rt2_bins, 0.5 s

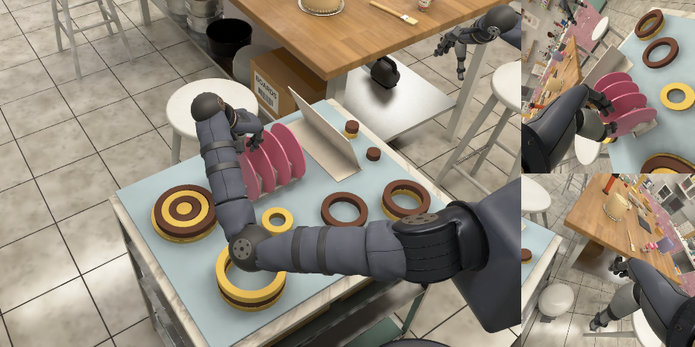R 660 -230 262, 0 0 -100, 100 0 0, 96, tips 15 -12 123, 21 106 124, 4 106 125, -13 107 122, -28 104 102. L 568 399 211, 20 5 -98, -26 97 0, 16, tips 15 -31 124, 24 -62 125, 6 -62 125, -10 -40 66, -21 -39 60. Base. Camera -323 652 1128, 64 -21 -74, -31 -95 0

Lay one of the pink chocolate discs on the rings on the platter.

0 128 128 128 128 128 128 0 128 128 128 128 128 128 128 128 128 128 128 128 128 128 128 134 128 102 128 128 128 238 128 125 128 128 134 128 128 132 128 128 128 128 128 128 128 128 128 128
